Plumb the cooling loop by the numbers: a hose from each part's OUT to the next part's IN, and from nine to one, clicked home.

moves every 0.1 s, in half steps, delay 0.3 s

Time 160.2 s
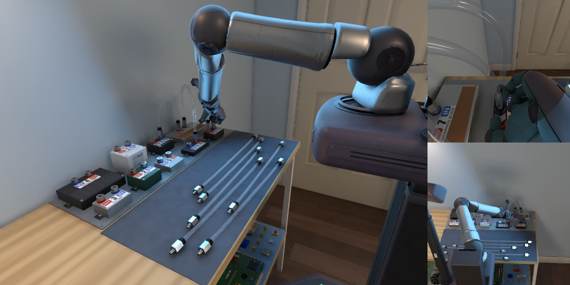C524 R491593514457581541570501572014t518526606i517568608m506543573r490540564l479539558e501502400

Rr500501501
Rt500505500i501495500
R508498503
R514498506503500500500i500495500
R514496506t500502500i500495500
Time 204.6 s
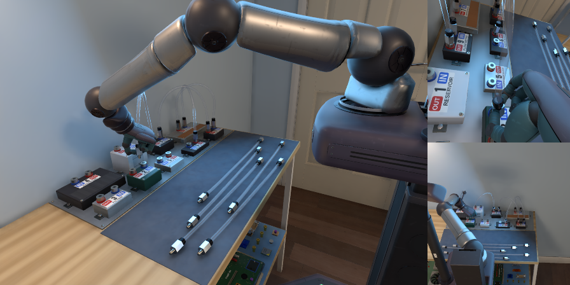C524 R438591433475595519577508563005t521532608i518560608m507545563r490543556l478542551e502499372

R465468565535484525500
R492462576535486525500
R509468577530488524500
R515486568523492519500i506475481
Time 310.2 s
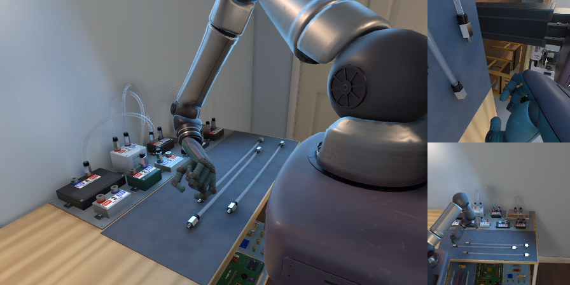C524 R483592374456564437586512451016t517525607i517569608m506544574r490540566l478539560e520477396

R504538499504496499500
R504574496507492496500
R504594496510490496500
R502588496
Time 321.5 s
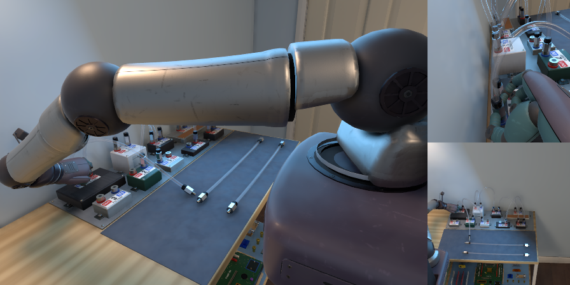C524 R393600416456571555576498565009t520530607i518562608m506545562r490543556l478542551e464522334

R501464504483504491500t499501499m500500506r500500504l500500503
Rm500500505r500500504l500500503
R503492500m500499504r500500502l500500502
Rm500500502r500500502
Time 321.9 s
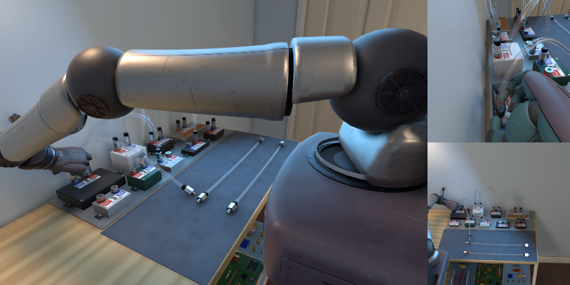C524 R392594417463580548578500562014t518526607i518567608m506544569r490541561l479540556e464517339

hold
Rt500505500i500495500r500499502l501499501
R507498502
R510498502i500495500
R510496502i501495500
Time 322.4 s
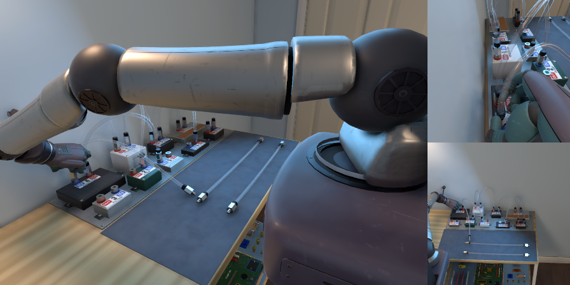C524 R392592417464581546579500562014t517527607i518567608m506544574r490541565l478540558e464517341

Rt500501500i501495500
Rt500502500i501495500
Rt500503500i500495500
R500500497t500504500i500495500
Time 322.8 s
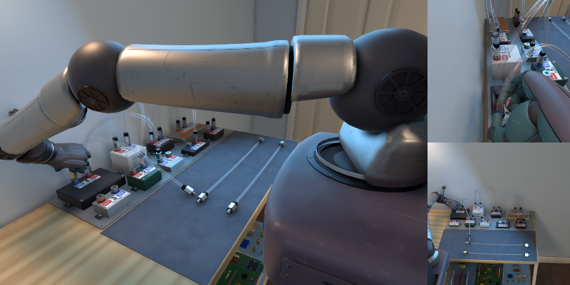C524 R393592417464581546578500562006t517531607i518562608m507544574r490540566l479539559e464515340

R497504497i500495500
R496510496t500500499i500498499
R499516499t501511494i502489493m500500499r500500498l500501499
R500522500t503521487i505481486m500500497r500500497l500500498
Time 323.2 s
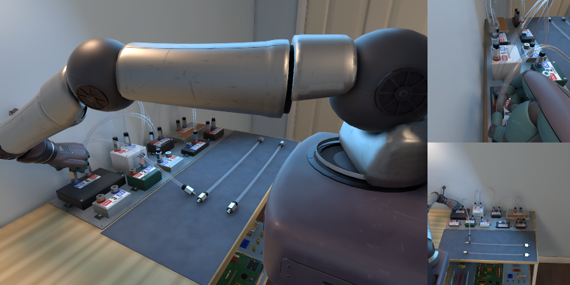C524 R393592417464581546579500562002t517533607i518557609m507544574r490540566l479539559e464515340

R501524501t504527482i506476481l501500497
R503526500t503525484i505477483m500500497r500500497l501500497
R503530500t503524486i505477485m500500497r500500497
R501534499m500500497r500500497l500500498
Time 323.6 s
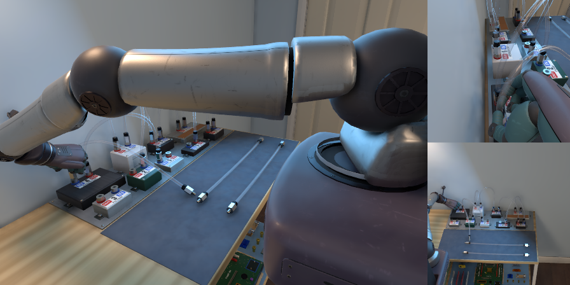C524 R392593416463581546579500562000t518535605i519555606m507544573r490540564l479539558e465518341

R503538497m500500497r500500497l500500498
Rm500500497l500501498
Rm500500497r500501497l500501498
Rm500500497l500501498
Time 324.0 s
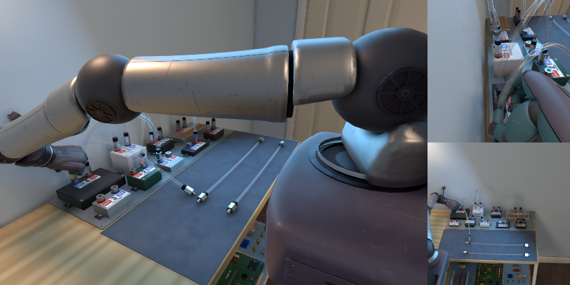C524 R392594417463580547579500562000t519536603i519556605m507544569r490540561l479539555e465521342

Rm500500497
Rm500501498r499501499l500501499
Rl500501499
Rm500501499
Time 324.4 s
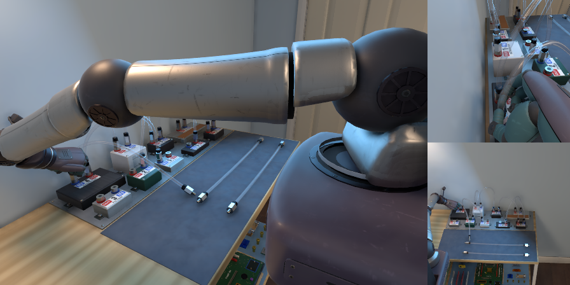C524 R392595417463580547579500562000t519536603i519556604m507544565r490541558l479540552e465522342

R503520497r500501499
R503512497
R504504499r500502499
R504498499
R504490499
R504486499
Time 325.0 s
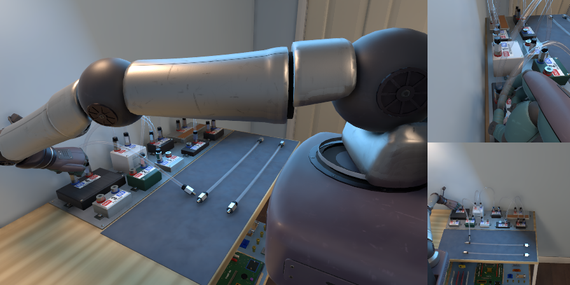C524 R392595417463580547579500562000t519536603i519556605m507545563r490542556l478541551e465521342

R504488499t503524485i505476484
Ri505476482
Rt504525482i506475481
hold
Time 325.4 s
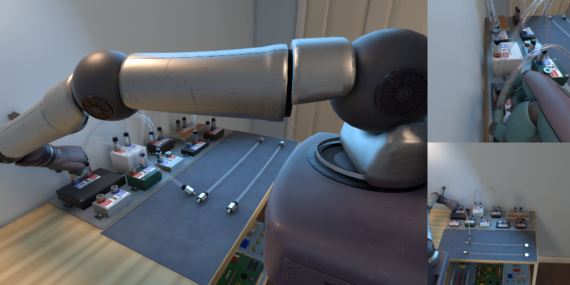C524 R392594416464581546579500562000t518536605i519556607m507545562r490543556l478541551e465518341

hold
hold
hold
R503494500
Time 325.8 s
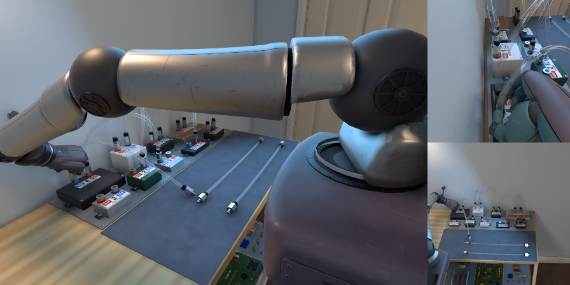C524 R392594416464581546579500562000t518536606i519556608m507545562r490543556l478541551e464517340

hold
R503498500
hold
hold
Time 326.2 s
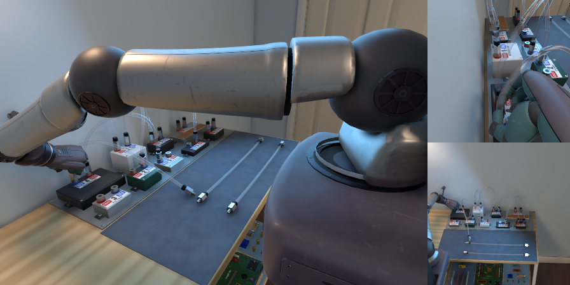C524 R392593416464581546579500562000t518536606i519556608m507545562r490543556l478541551e464517340

hold
hold
Rt503522485i505478484m500500501r500500501l500500501
Rt501510494i502492493m500499505r500498504l501498502
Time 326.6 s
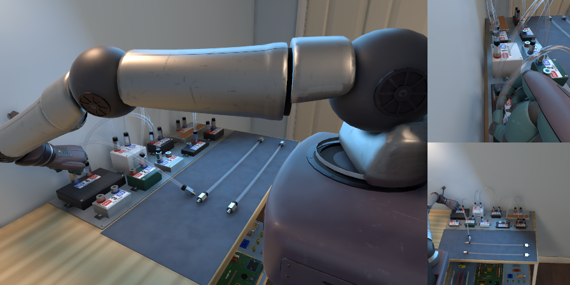C524 R392593416464581546579500562000t518536606i519556608m507545562r490543556l478541551e464517340

Rt500495501i499508499m500498508r500498507l501498505
Rt499490501i498513500m500500506r500498508l501498507
Rt499488501i498513500m500500503
Rt500492501i499508501m499500505r500499503
R506500500t500498500i500502500l500500502
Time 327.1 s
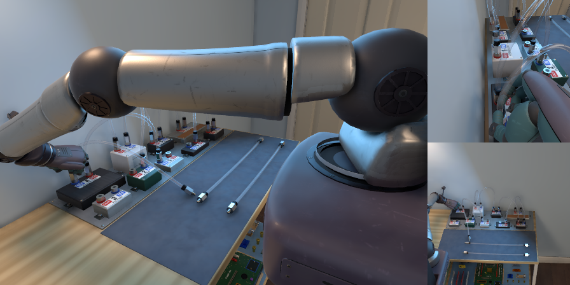C524 R392593416463581546578500562003t517534606i518560607m507543569r490541561l479539555e464517340

Ri500499500r500500501l500500501
R512492492m500500501
R520480478
R535478456496498496500
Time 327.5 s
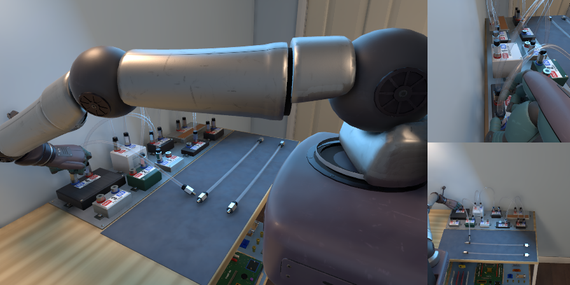C524 R392593416464581546579500562017t517525607i517570608m506543574r490540566l479539559e464517340

R553486434490494490500
R567498423484490483500
R576504423478484477500
R580508430474482472500
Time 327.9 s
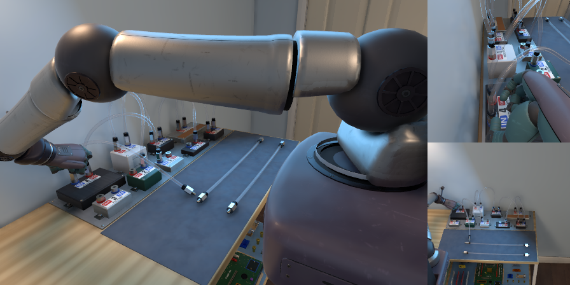C524 R396591412464582545578500562016t517525607i517569608m506543574r490540566l479539560e464511336

R582510439470480471500
R584514446470478471500
R586512452470476471500
R589512457471476469500e524442519
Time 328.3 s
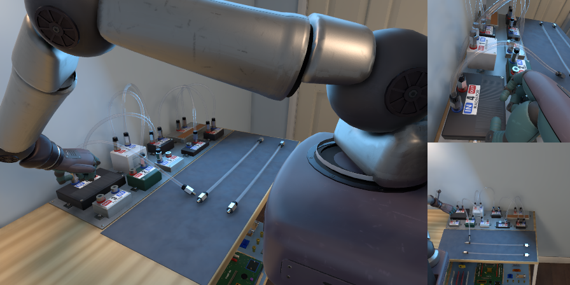C524 R408592398472591531572498570016t517525607i517569608m506543574r490540566l479539560e466495328

R592510463473476471500e523446525
R594510469473476471500
R598508476473474471500
R602502483474472470500
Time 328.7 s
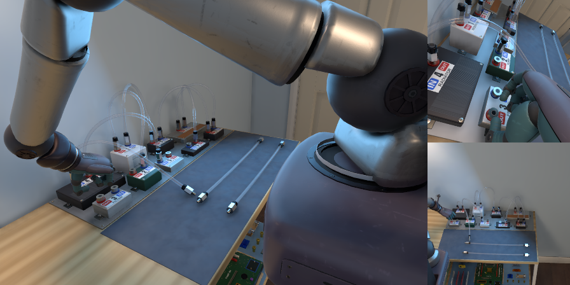C524 R423595389486598512561499579016t517525607i517569608m506543574r490540566l479539560e470483328

R609496493475472471500
R614488507477472472500
R620482522478472471500
R619478533480470473500
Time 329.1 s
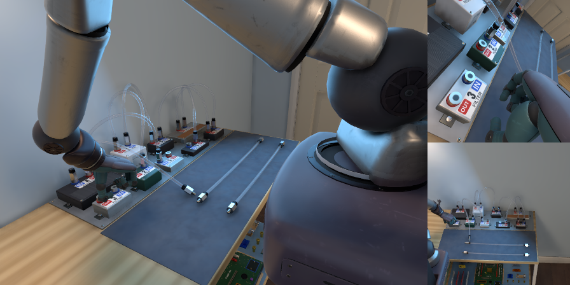C524 R440596384503600495548503588016t517525607i517569608m506543574r490540566l479539560e474475332

R622476542482470473500e543458548
R618480546485474476500
R610488547489480480500
R582496535493486487500
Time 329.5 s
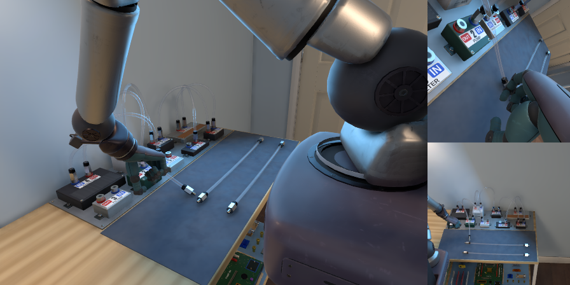C524 R461593388521597485533508594016t517525607i517569608m506543574r490540566l479539560e480466338

R548498521496492493500
hold
hold
hold
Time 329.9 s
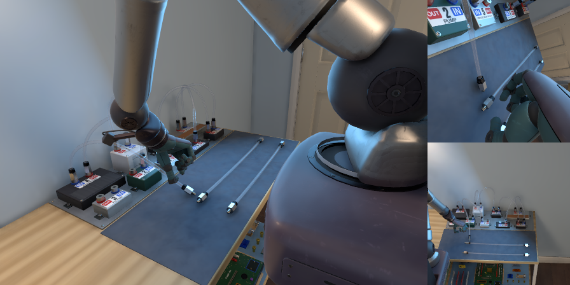C524 R478591395533593482523511597016t517525607i517569608m506543574r490540566l479539560e486462345

R506522527497502500500
R510544554493506498500
R514568570490506498500
R511578564490506498500
R510576546493504501500
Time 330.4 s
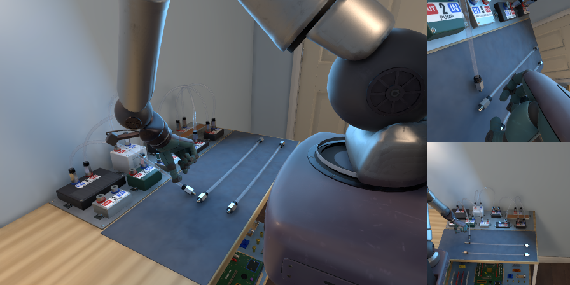C524 R479592396534592481522511597016t517525607i517569608m506543574r490540566l479539560e486462346

R508566529
R505552514
R503540506
R501524501
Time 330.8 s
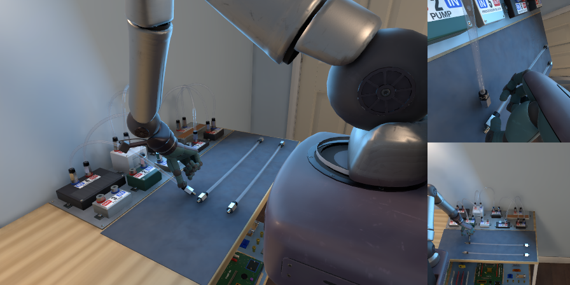C524 R481604406535590475526516595016t517525607i517569608m506543574r490540566l479539560e483473358

hold
hold
R503500500
hold
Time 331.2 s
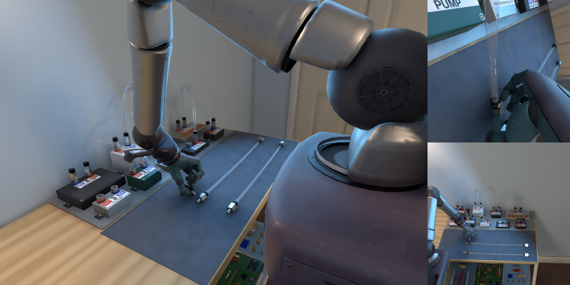C524 R482612408534590474526517595016t517525607i517569608m506543574r490540566l479539560e480480361

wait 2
R501500499t501504500i501495500
R501502499500502500500
Rt500504500i500495500
Ri500495500
Rt500502500i501495500
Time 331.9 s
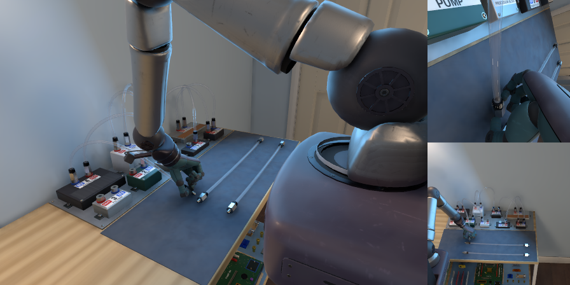C524 R482613408534591474526517595015t517526607i517568608m506543574r490540566l479539560e480480361

Rt500498500i501495500
Rt500502498i500496498
Rt501514493i502488493m500500497r500500498l500501498
Rt503524487i504481487r500500497l501500497
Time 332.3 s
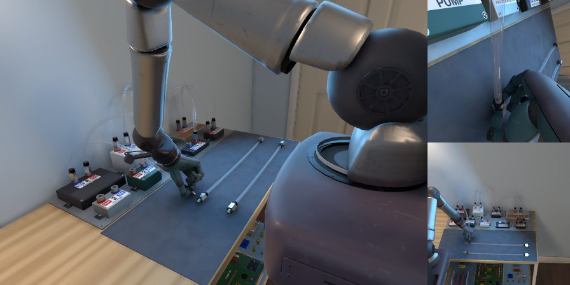C524 R481613408534591474527517595008t517530607i518562608m506543574r490540566l479539560e480481361

Rt503525485i505478484m500500497l501500497
R501490499t503526484i506476483m500500497r500500497l501501497
R501480499t502527483m500500497r500500497l501500498e510484502
R503464500m500500497l500500498e517470500
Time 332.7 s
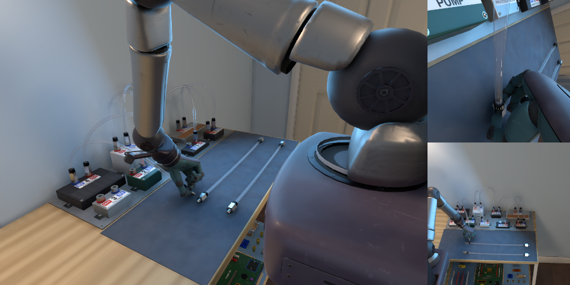C524 R481613408534591474527517595006t518530606i518560607m506543572r490540564l479539558e480481361

R503454500t501527481m500500497r500500497l500500498
R501462501
R501478499m500500497r500501497l500501498
hold
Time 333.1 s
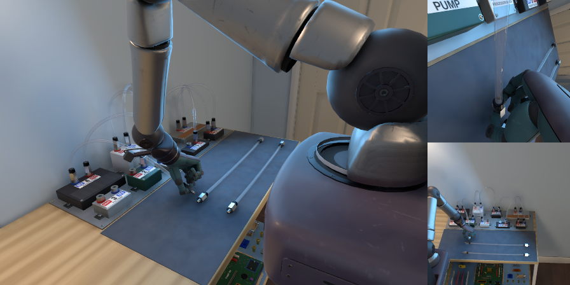C524 R482610408534591474527517595005t520531608i518560608m506543568r490540561l479539555e481478361

hold
Rm500501498r500501498l500501499
R500492500501500501500
R495464494507504510500
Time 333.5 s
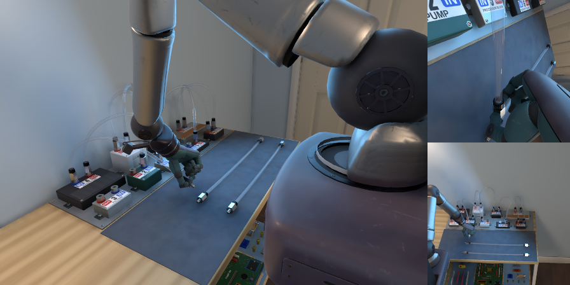C524 R482606408534591474527517595005t520532608i518560608m506543565r490541558l479540553e483474360

R488428487514506520500t500526481m500501499r499501499l500501499
R477404475519510529500
R466396466523512533500
R456404462523512536500
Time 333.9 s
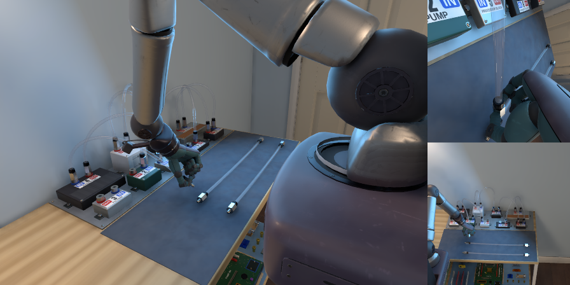C524 R481604408532591475527516595005t520532608i518560608m506544563r490542556l478541552e483473359

R450412459524512537500e535434412
R446422457524512537500
R443428457524512537500
R438438457523512539500
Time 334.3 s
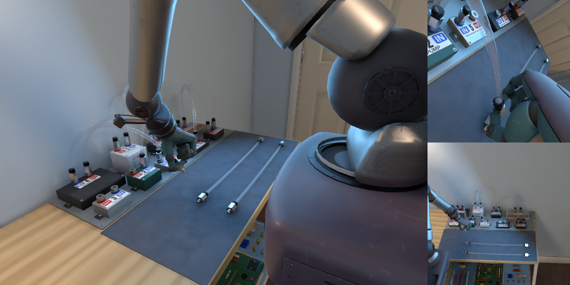C524 R475588403514598485531510595006t520532608i518560608m506545562r490542556l478542551e489459346

R433446459523510539500
R426460460523510539500
R423476462523510539500
R419500467522512540500
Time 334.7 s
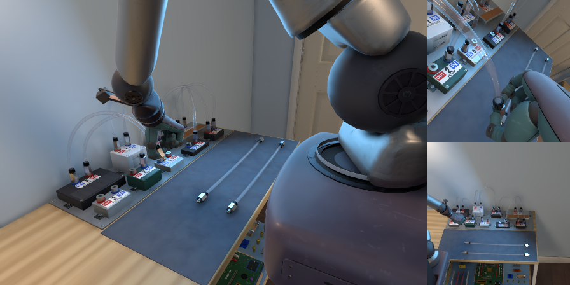C524 R464575397491600500536504593006t520532608i518560608m506545562r490542556l478542551e493451331

R416524469522512540500e439592371
R420548474522512540500e426638352
R426566480523510542500e431678342
R434580488522510540500e445704357
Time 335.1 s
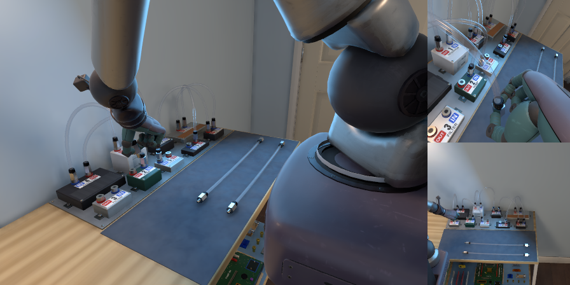C524 R450570391469594514541500591006t520532608i518560608m506545562r490542556l478542551e491454314

R442588497520508539500e464710383
R455582504515506527500e477678429
R469570508e484630468
R484544507503502506500t499526480i506475481r500501500e490570493
